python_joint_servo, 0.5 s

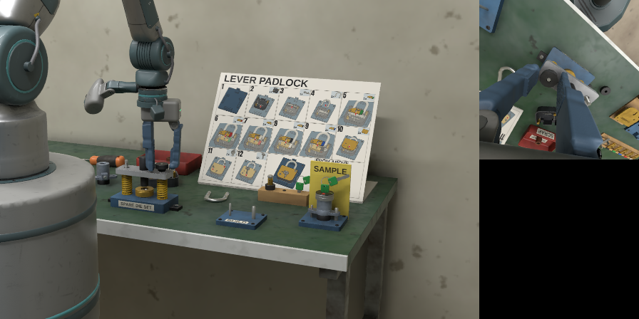R joints -7 37 118 -1 25 -22, 500 59 101, 0 -1 -100, -49 87 0, 35. Torso joints 248. Base. Camera -743 -943 518, 82 51 -25, 53 -85 1
arm.servo_j([-0.127, 0.650, 2.055, -0.012, 0.436, -0.376])
arm.gripper.move(0.035)
torso.move(0.248)
base.move(0.000, 0.000, 0.000)

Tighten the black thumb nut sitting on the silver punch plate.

arm.servo_j([-0.090, 0.636, 2.093, 0.004, 0.407, -1.594])
